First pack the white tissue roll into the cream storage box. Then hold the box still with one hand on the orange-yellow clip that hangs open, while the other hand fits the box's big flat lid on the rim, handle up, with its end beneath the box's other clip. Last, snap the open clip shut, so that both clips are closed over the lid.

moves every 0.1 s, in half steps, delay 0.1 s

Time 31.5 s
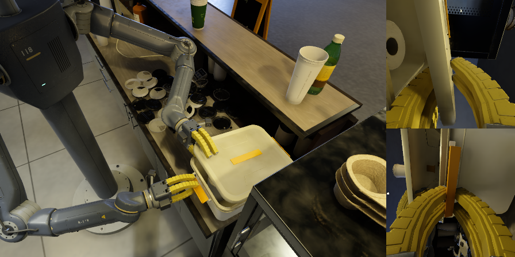C550 R508690346592504539496600500003e368694313 L522670359560502420515401509001e494651490

L497502486511504501500
L498516488521504506500
L492520488527504504500
L487518486530502501500
L489510487530502501500e518434466
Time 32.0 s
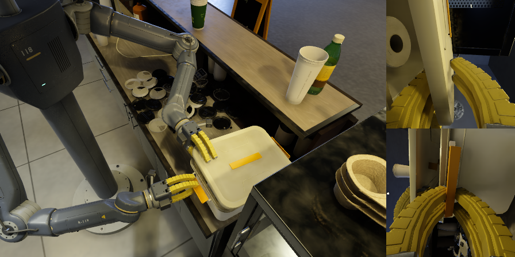C550 R508690346592504539496600500003e368694313 L521673356558514419516401494001e497644487

L494502489530502502500
L498498494528500503500
L494498496524498502500
L492498501515498501500
L493498504506498500538
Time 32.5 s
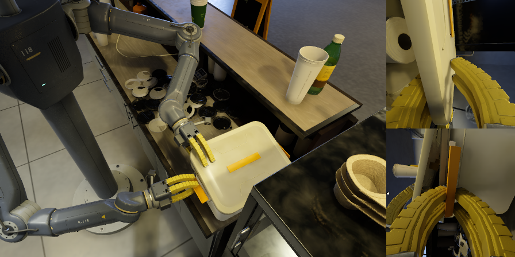C550 R508690346592504539496600500003e368694313 L519673354558534425517406471001e500627479

L496500506500498500500
hold
hold
hold
hold
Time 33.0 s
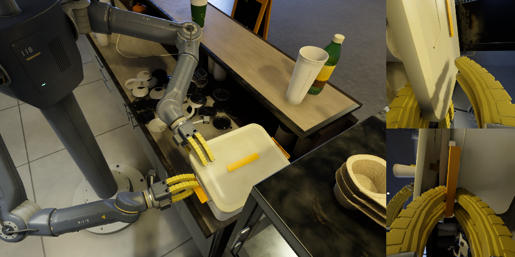C550 R508690346592504540496600500003e368694313 L518673354558534426517406471023e500627479

hold
hold
L499500503
L492500513505502503500
L482500527513504506500
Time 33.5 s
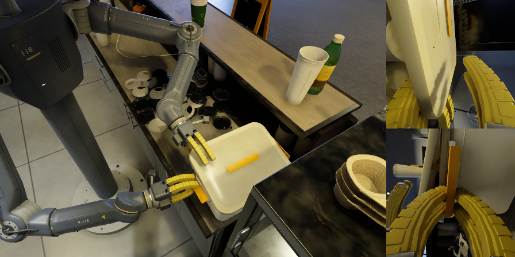C550 R508690346592504540496600500003e368694313 L518673355558534426517406470045e500628479

L477498537517504507500
L474500541518502509500
L475502540515500508500e504454518
L477502537513500506500e503462516
L479504532508500504500
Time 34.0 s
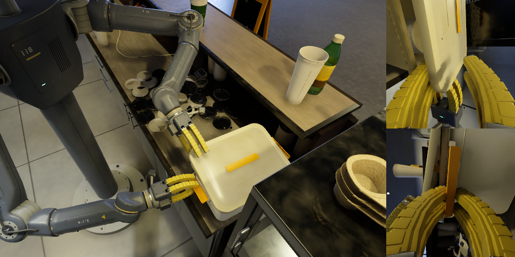C550 R508690346592504540496600500003e368694313 L512673365554547430522412458045e502618484

L482508527
L486512522
L489512518
L487510519
L489502523
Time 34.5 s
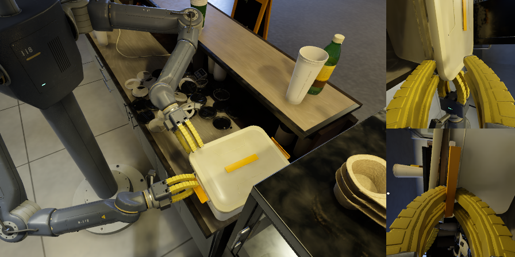C550 R508690346592504540496600500003e368694313 L508676371554549431523413456045e502618489

L506490519504500499500
L530480513509502495500
L555472513514502487500
L573470517520502483503
L585480522523502480500e499438498
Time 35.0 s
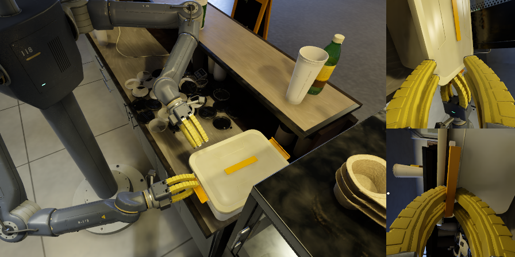C550 R508690346592504540496600500003e368694313 L515672376556550434517415450045e502613492

L585490522525502479504
L586496524526500476500
L586498524528500476504
L585500522528502476500
L584498522526502476500
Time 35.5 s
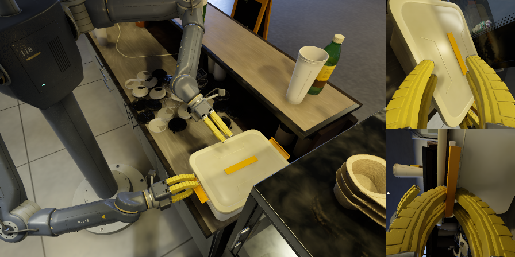C550 R508690346592504540496600500003e368694313 L538670381566552445500428431052e502601491

L584498524526502476500
L586498524528502476503
L585498522528502476500e501512489
L585500522526500476500e502524493
L586508524522500478500e502526489
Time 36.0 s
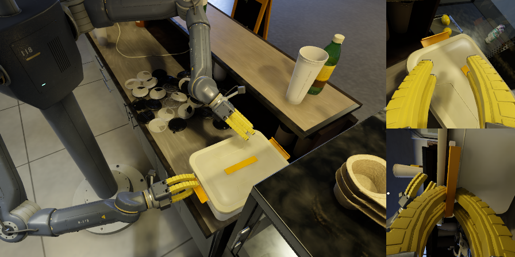C550 R508690346592504540496600500003e368694313 L560669387575548456484448416055e501597487

L586514517521502480500e502536487
L582522517518500483500e503544484
L572528514513500487500e501538478
L553524507508500491500
L535516505504500494500
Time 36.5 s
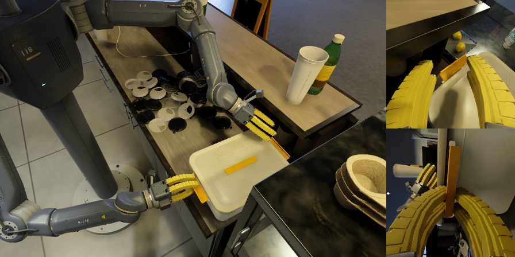C550 R508690346592504540496600500003e368694313 L581674391582543462477465409055e502606483

L515510501
hold
hold
L500500500
L502502499
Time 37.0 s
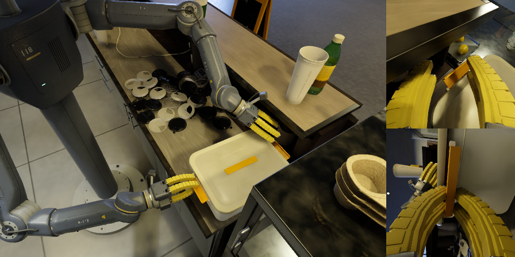C550 R508690346592504540496600500003e368694313 L584675392583542463476466409055e502608481

L509510490
L518520479
L526528470
L525528468500502500500
L509514476
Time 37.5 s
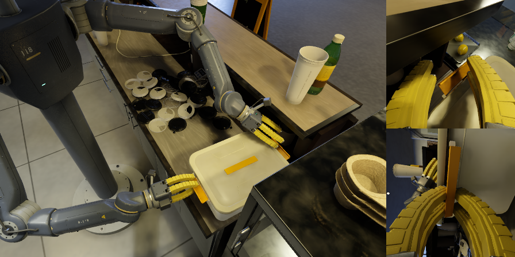C550 R508690346592504539496600500003e368694313 L588680387583542463476466409055e501612475

L490498482
L478488486
L473492484
L471498484
R503502503 L471504484
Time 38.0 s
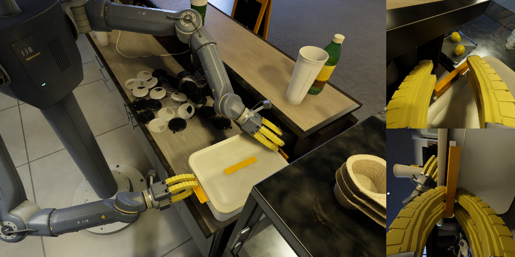C550 R508690346592504539496600500002e368694313 L586678383583541462475467409055e501612472

L471510484
L473510484
L471510482
R506504504 L471510482
L476510485
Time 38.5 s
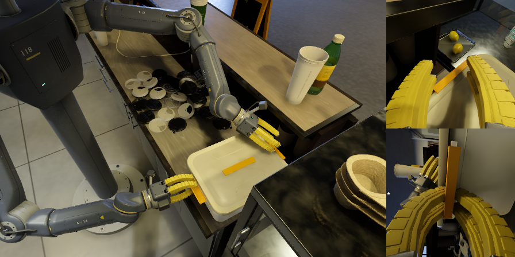C550 R507690345592503539496600500002e368694313 L582677381583541463474468409055e501611472

L481510487
L494512494
L506512498
L514512504
L515512506
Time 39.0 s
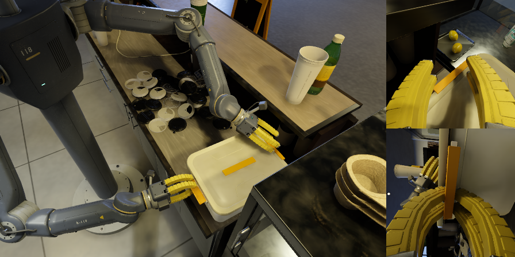C550 R507690345592503539496600500002e368694313 L583677381583542462474468409055e501611472

L508508504
R503502503 L503502501
hold
hold
R501502502495500497532
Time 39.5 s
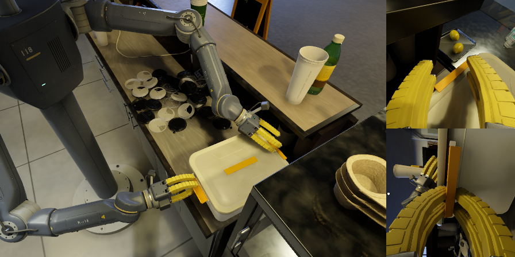C550 R508690346592503539496600500002e368694313 L585679382582542462475467409055e501613472

hold
R501502502497500499500
hold
hold
L500500500
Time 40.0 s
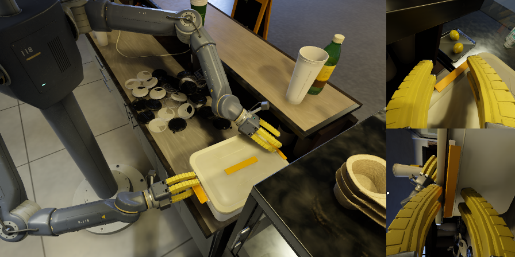C550 R508690346592503539497600499038e368695314 L585679382582542462475466409055e501613472

hold
hold
R499492498500502500506
R494482496500504500500
R491474492500506500514
R489470491500508500500
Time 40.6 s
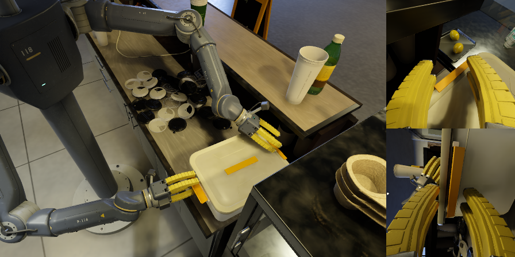C550 R508689346592503538497600499039e368694312 L585679382582542462475466409055e501613472

R490470491498508501517
R493470492497506503500
R497470491496504508500
R500468494495502510500
R506470494496500512500
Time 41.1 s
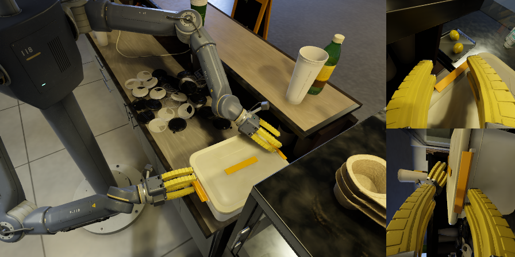C550 R506681343594507532494600497057e366695314 L585679382582542462475466409055e501613472

R512472498494500513500
R517478501495500510500
R522486508496500506500
R523496511
R523500513
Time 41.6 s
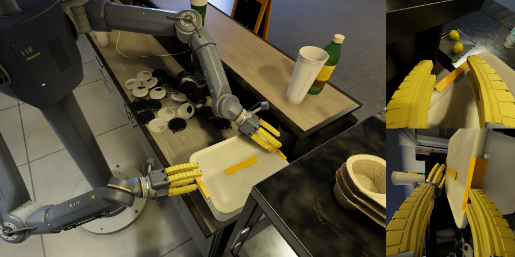C550 R509675343593517532485599492057e373692312 L585679382582542462476466409056e501613472

R526498514
R529498518
R530498519
R527498518
R524498515
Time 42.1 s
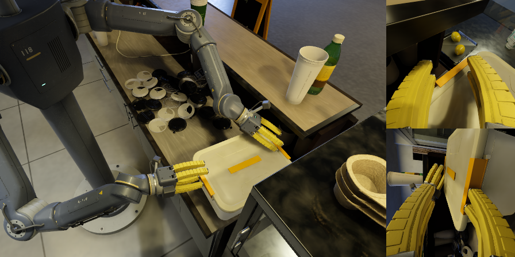C550 R514675345593519532483598491054e378691314 L586678384583541463475468409057e501613472

R518498515503500497500
R508496512
R495496504
R482494496
R471496489
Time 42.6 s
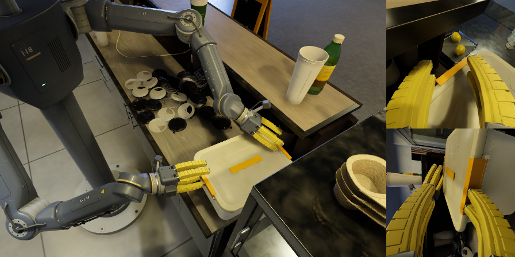C550 R514675345593520531482598491054e378691314 L586678384583541462474468409057e501613473

R470496487e466510494
R473498488e471508495
R480500490e479504494
hold
hold
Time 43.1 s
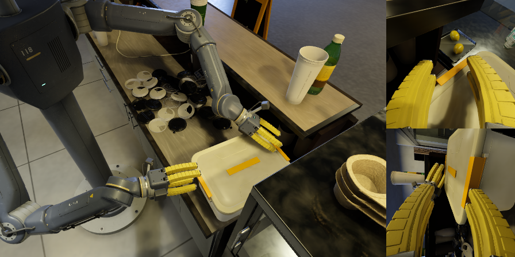C550 R507674342593518532484598492057e371692312 L585678382583542462475467409056e501612472

hold
R515502506
R527502510
R530502513500502500500
R525502513
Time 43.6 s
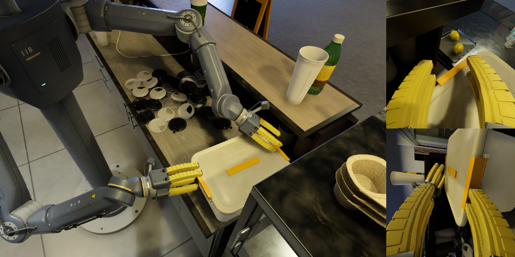C550 R510675343593517532484598492057e374692313 L585678382583542462475467409055e501612472

R525500513
R529498516
R529496518
R530498521 L488504489
R530496521
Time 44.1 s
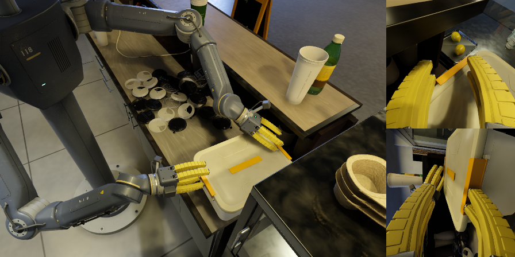C550 R515675345593519531483598491054e379691315 L586678384583541463475468409057e501613472

R530496521
R525494519 L477504482496498506508
L477504480496498506500
hold
hold
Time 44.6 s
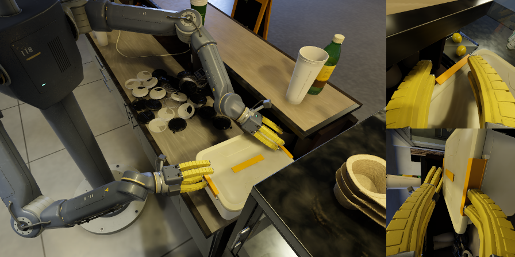C550 R518675346593520530482598491053e382691316 L588678385583541463474469408059e501613473

hold
hold
R504496511
R491496505
R483496499
R479494494
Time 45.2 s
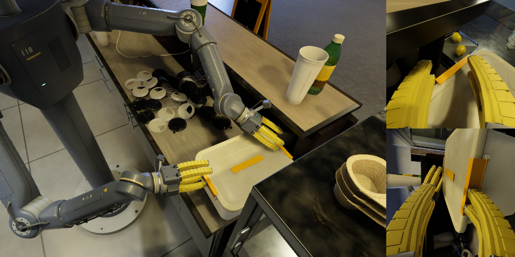C550 R516675346593520530482598491054e380691315 L587678384583541463474469409058e501613472

R471492489 L496506495e500496494
R460492482503500495517 L503502503
R444484472501500497500 L494492513
R432468468502500499540 L472478518498500501510
R423456467500500500540e437488462 L446462522500500500508
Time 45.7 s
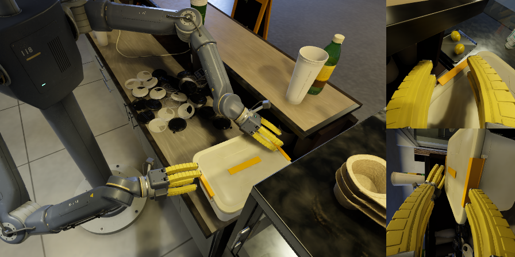C550 R504672341594517531484598492057e367691308 L584677384583542462476467409057e501609475

R426454468500500500540 L429456520500500500529
R441464476500500500540 L418454515
R461476484500498500530 L414456508500500500536
R483488493 L418462502e496460520
R495494497 L429466501500500500534
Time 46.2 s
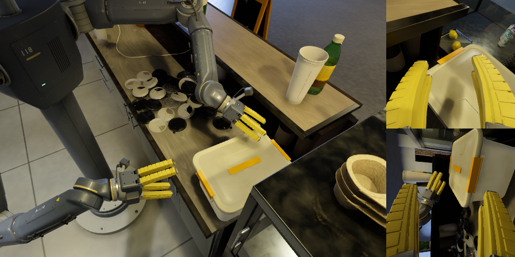C550 R490664335594518531484598492106e357688302 L567667388583542462476466409076e502602485

L448476501
L466484501
L484492501
hold
hold
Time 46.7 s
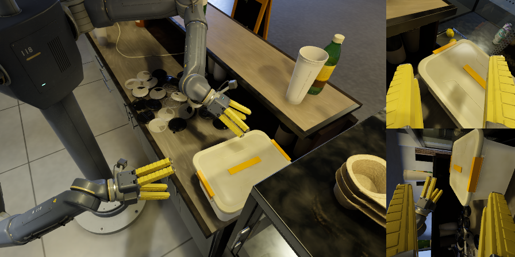C550 R489663334593518531484598492110e356687301 L554661389583542462475466409110e501596487

hold
hold
hold
hold
hold
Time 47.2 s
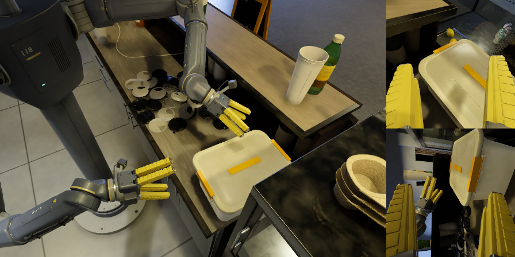C550 R489663334593518531484598492110e356687301 L554661389583542462476466409110e501596488

hold
hold
hold
hold
hold
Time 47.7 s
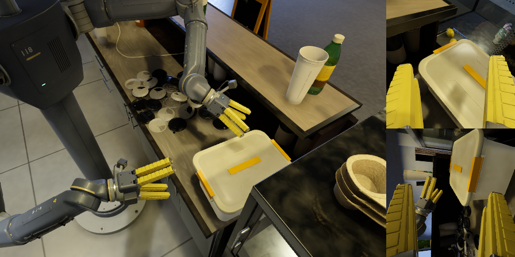C550 R489663334593518531484598492110e356687301 L554661389583542462476466409110e501596488

done
